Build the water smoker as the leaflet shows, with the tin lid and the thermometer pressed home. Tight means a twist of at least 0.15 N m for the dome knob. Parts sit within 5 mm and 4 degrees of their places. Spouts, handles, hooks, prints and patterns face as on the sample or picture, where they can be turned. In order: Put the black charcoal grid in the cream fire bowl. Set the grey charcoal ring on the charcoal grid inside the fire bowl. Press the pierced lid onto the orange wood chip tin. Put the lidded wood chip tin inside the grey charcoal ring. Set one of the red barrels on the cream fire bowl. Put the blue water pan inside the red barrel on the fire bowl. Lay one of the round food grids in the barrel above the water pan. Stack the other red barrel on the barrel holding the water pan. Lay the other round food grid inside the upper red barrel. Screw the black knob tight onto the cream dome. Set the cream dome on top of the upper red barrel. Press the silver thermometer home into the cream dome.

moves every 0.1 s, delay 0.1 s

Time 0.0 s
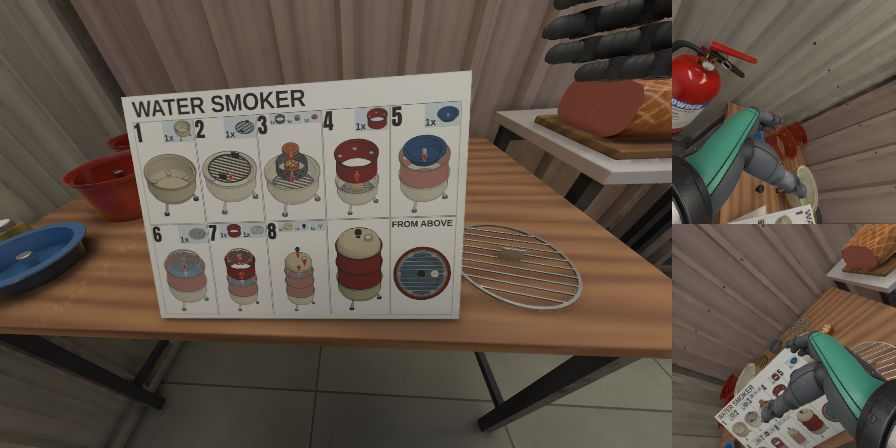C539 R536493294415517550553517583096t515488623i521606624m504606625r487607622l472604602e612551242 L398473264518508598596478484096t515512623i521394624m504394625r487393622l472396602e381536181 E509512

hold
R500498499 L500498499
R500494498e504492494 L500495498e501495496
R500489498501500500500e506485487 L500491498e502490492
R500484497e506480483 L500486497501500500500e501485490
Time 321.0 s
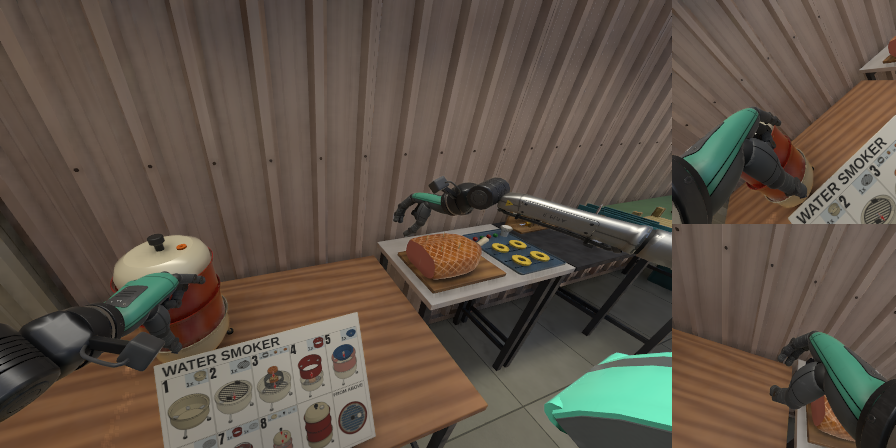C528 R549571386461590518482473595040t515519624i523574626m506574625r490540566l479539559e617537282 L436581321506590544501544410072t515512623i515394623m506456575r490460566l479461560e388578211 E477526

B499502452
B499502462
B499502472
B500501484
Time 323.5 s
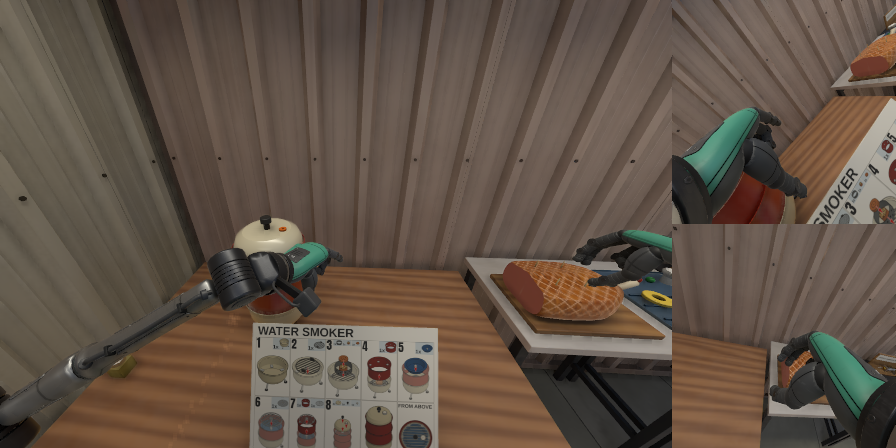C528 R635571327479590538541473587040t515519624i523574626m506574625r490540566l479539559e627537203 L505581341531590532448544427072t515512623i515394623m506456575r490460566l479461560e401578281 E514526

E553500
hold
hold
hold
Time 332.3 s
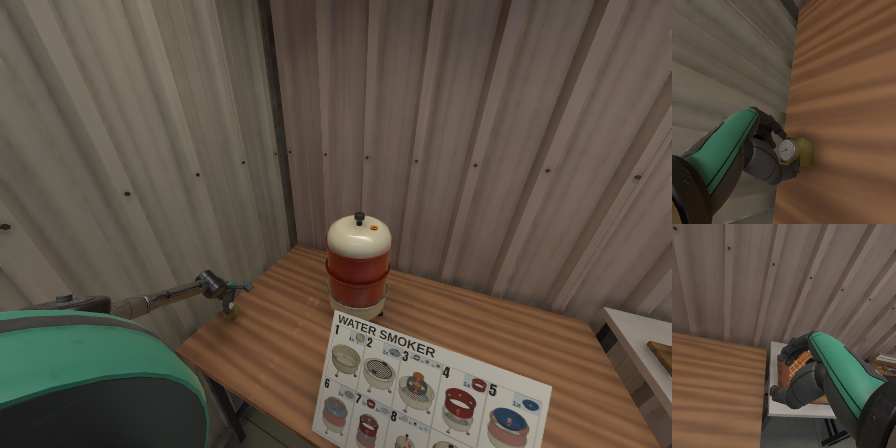C527 R659571280492590542566473570040t515519624i523574626m506574625r490540566l479539559e614537165 L400659395482598497513499401025t515481625i515425625m506456574r490460566l478461560e404567301 E532526

Lt500501500i500506500
Lt500494499i500506499
Lt501485496i502516496m500500497r500500497l501499498
Lt502474493i503525492
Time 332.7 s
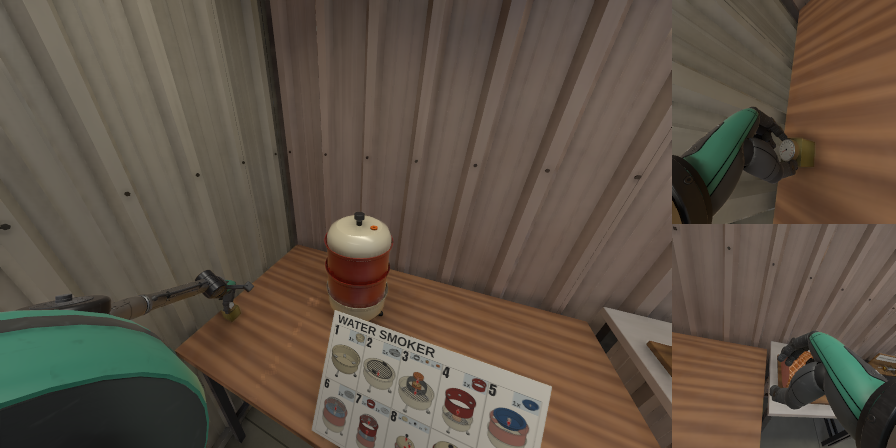C527 R659571280492590542566473570040t515519624i523574626m506574625r490540566l479539559e614537165 L400659396482598497513499401020t515478625i515429626m506456574r490460566l478461560e404566301 E532526

Lt503474492i504526491m500500497r500500497l501500497
Lm500500497r500500497l500500498
Li504526491m500500497r500500497l500500498
Lm500500497r500500497l500500498
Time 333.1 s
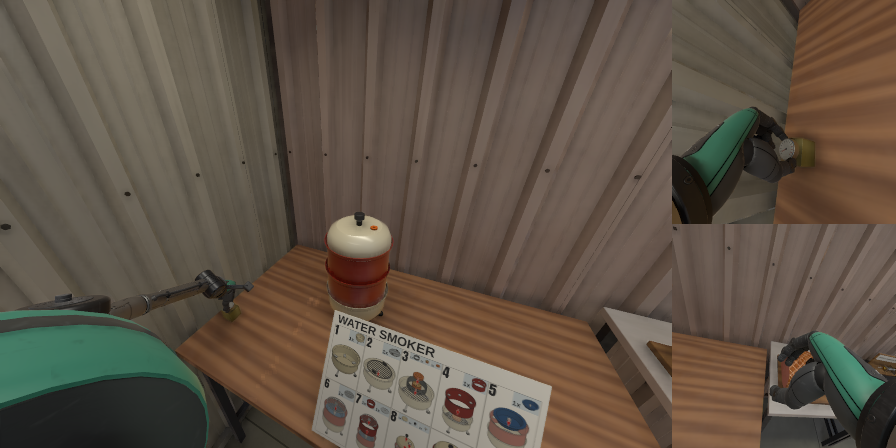C527 R659571280492590542566473570040t515519624i523574626m506574625r490540566l479539559e614537165 L400659396482598497513499401016t515474624i516431625m506456570r490460562l479460556e404566301 E532526

Lm500500497r500500497l501499498
hold
L500496500m500500497r500499497l500499498
L500490500
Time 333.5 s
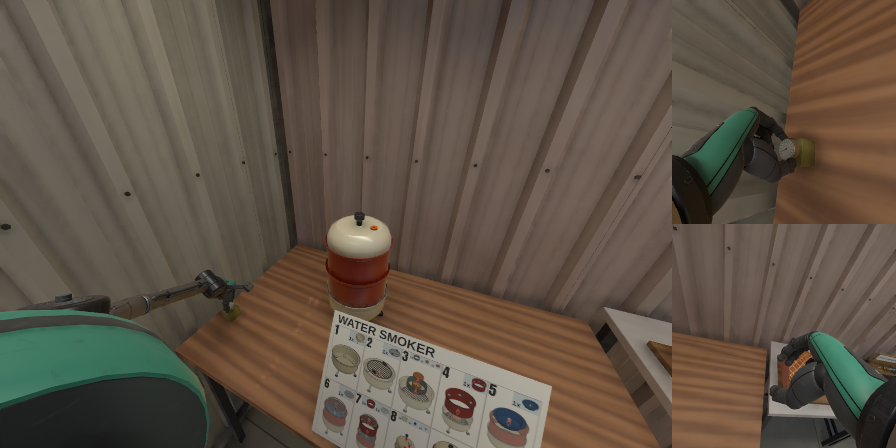C527 R659571280492590542566473570040t515519624i523574626m506574625r490540566l479539559e614537165 L400658395482598497513499401016t515474624i516431625m506456566r490460559l479459554e403566301 E532526

L500485500m500500497l500500498
L501485499
L501485500m500499498r499499499l500499498
L501483500
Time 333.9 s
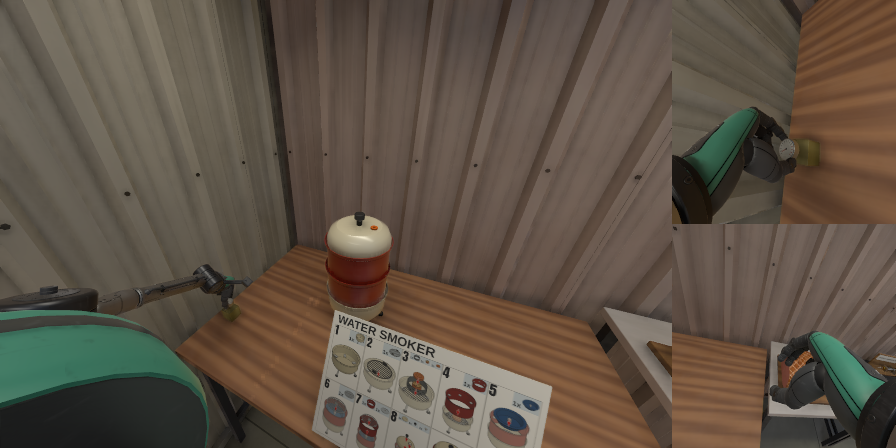C527 R659571280492590542566473570040t515519624i523574626m506574625r490540566l479539559e614537165 L400653395482598497513499401016t515474624i516431625m506456563r490459557l479459552e401562300 E532526

L504476499
L508468498500501500500r500498499
L517462497501501500500
L526460495502501500500
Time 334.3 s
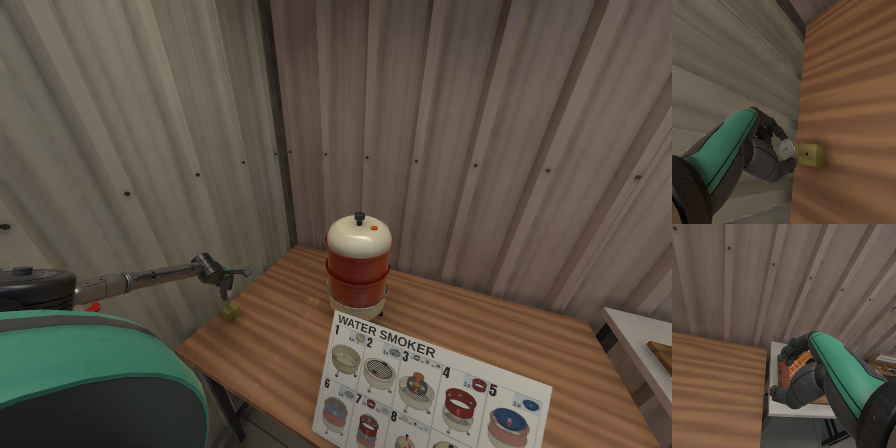C528 R659571280492590542566473570040t515519624i523574626m506574625r490540566l479539559e614537164 L403641395482598497513500401016t515474624i516431625m506455563r490457556l478458551e398553300 E532526

L533461493502501500500
L537464493502501500500
L539467493503501499500
L539467493503501499500
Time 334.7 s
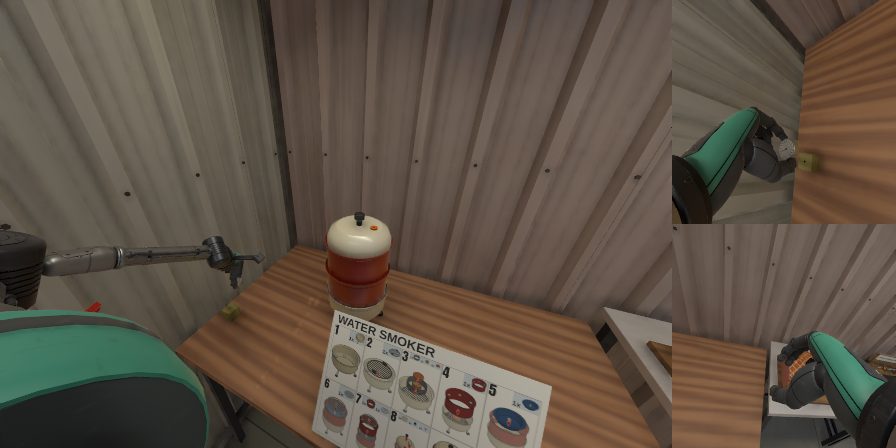C527 R659571280492590542566473570040t515519624i523574626m506574625r490540566l479539559e614537165 L417625393482598502512504401016t515474624i516431625m506455563r490457556l478458551e396538300 E532526

L539468493503501499500
L539468493503501500500
L540468493503501500500
L539468493502501499500
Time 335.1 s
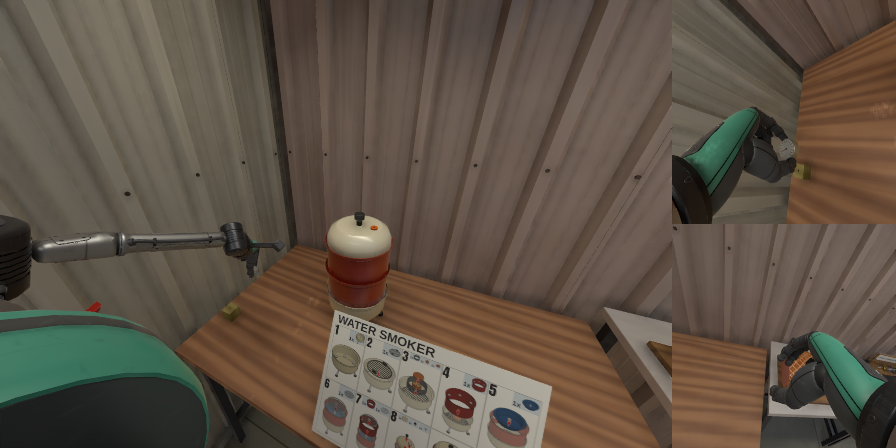C527 R659571280492590542566473570040t515519624i523574626m506574625r490540566l479539559e614537165 L434611390483598508510510401016t515474624i516431625m506455563r490457556l478458550e396533299 E532526

L539468493502502499500
L539468493503502500500
L538468494504501500500
L538468494503501499500e514539511
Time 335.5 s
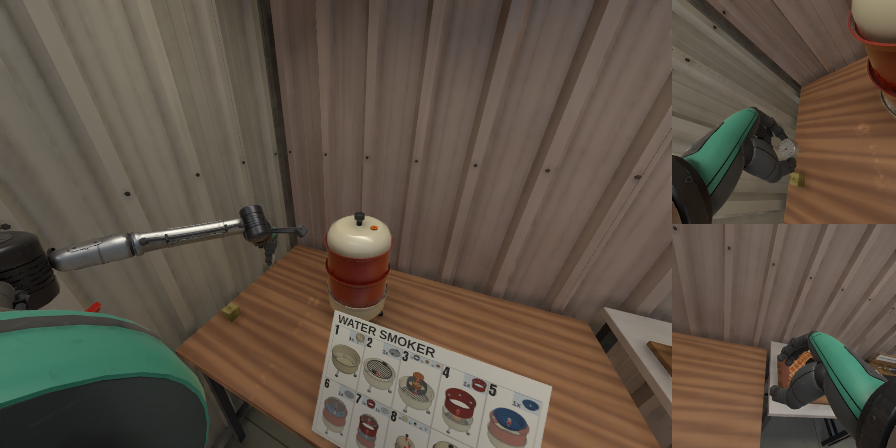C527 R659571280492590542566473570040t515519624i523574626m506574625r490540566l479539559e614537165 L452597388483598513509514401016t515474624i516431625m506455563r490457556l478458550e396540301 E532526

L538468494503501500500e521537515
L539468494503501500500e526532518
L539469493503501500500
L539469493503501500500
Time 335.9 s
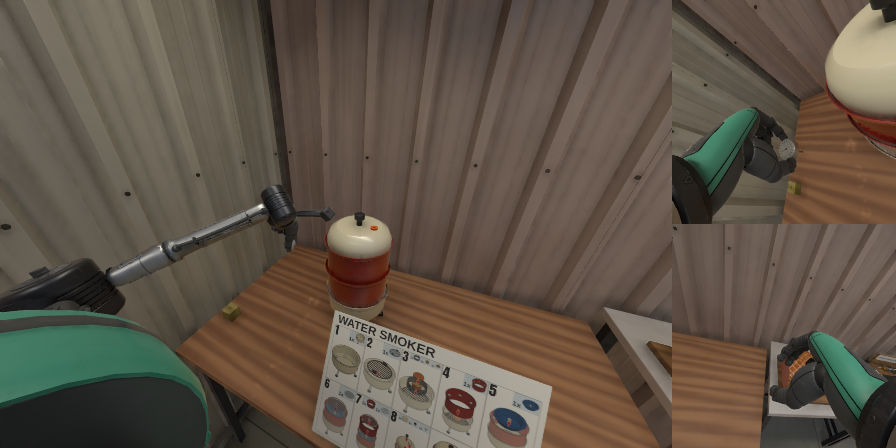C527 R659571280492590542566473570040t515519624i523574626m506574625r490540566l479539559e614537165 L469582386484597518507519402016t515474624i516431625m506455563r490457556l478458550e405556307 E532526

L539469494503501500500
L539469494503501499500
L539469495503501499500
L540470496503501500500
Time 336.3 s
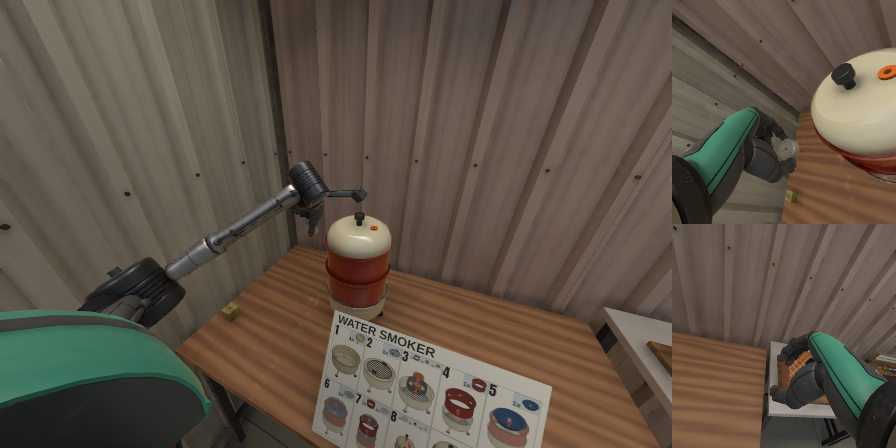C527 R659571280492590542566473570040t515519624i523574626m506574625r490540566l479539559e614537165 L486568383485596522506523403016t515474624i516431625m506455563r490457556l478458550e421563316 E532526

L542474499501501500500
L545479503498501500500
L548486508494501501500
L548494513491502502500t504476492
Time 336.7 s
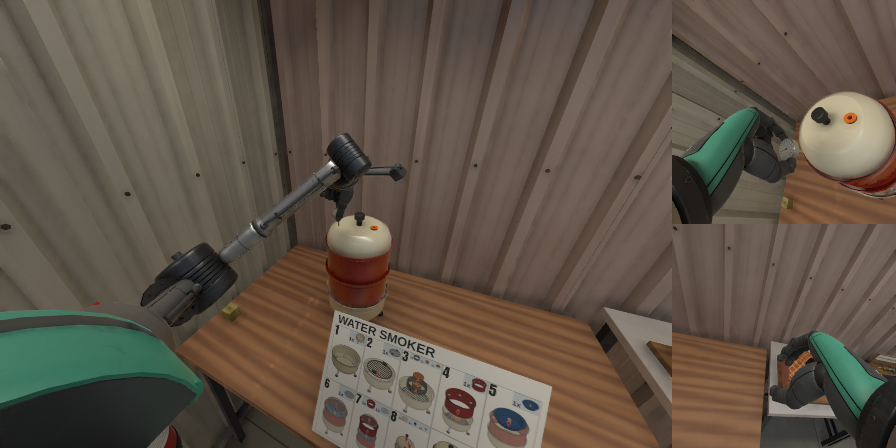C527 R659571280492590542566473570040t515519624i523574626m506574625r490540566l479539559e614537165 L505558383485596522505523403016t515474624i516431625m506455563r490457556l478458550e441561324 E532526

L546502517489502502500
L541506519489501501500
L531507516491501501500
L521505511494501500500
